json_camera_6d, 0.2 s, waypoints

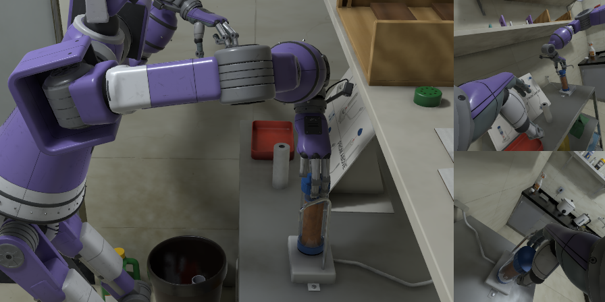R 181 61 1296, 0 87 49, -1 49 -87, 68, tips 15 5 124, 24 88 125, 6 88 126, -10 40 66. L -27 -247 1648, 19 98 3, -80 14 58, 81, tips 15 1 124, 24 -95 126, 6 -95 125, -10 -41 66. Base. Camera 890, 0 -87 -49
{"right": {"position": [0.181, 0.061, 1.296], "rotation": [1.000, 0.007, -0.009, -0.011, 0.493, -0.870], "gripper": 0.068, "thumb": [0.015, 0.005, 0.124], "index": [0.024, 0.088, 0.125], "middle": [0.006, 0.088, 0.126], "ring": [-0.010, 0.040, 0.066]}, "left": {"position": [-0.027, -0.247, 1.648], "rotation": [-0.564, 0.134, -0.815, -0.802, 0.143, 0.579], "gripper": 0.081, "thumb": [0.015, 0.001, 0.124], "index": [0.024, -0.095, 0.126], "middle": [0.006, -0.095, 0.125], "ring": [-0.010, -0.041, 0.066]}, "base": [0.000, 0.000, 0.000]}

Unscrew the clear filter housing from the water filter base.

{"right": {"position": [0.181, 0.062, 1.296], "rotation": [1.000, 0.005, -0.004, -0.006, 0.493, -0.870], "gripper": 0.065, "thumb": [0.015, 0.009, 0.124], "index": [0.024, 0.085, 0.125], "middle": [0.006, 0.085, 0.125], "ring": [-0.010, 0.040, 0.065]}, "left": {"position": [-0.027, -0.247, 1.647], "rotation": [-0.564, 0.134, -0.815, -0.802, 0.144, 0.579], "gripper": 0.081, "thumb": [0.015, 0.002, 0.125], "index": [0.024, -0.095, 0.126], "middle": [0.006, -0.095, 0.125], "ring": [-0.010, -0.041, 0.066]}, "base": [0.000, 0.000, 0.000]}
